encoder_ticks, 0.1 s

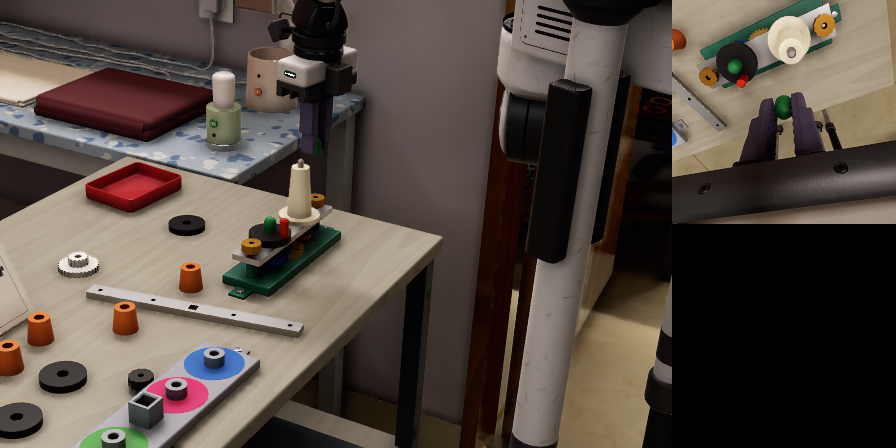R joints 65 110 -80 132 -70 84 60, 583 26 179, 1 0 -100, 12 -99 0, 15. Torso joints 622. Base. Camera -397 1015 716, 62 -66 -43, -71 -70 4
2791,3296,1133,3552,1256,3000,2734,15,622,0,0,2048

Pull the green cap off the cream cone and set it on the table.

2794,3288,1102,3637,1220,2958,2806,0,622,0,0,2048
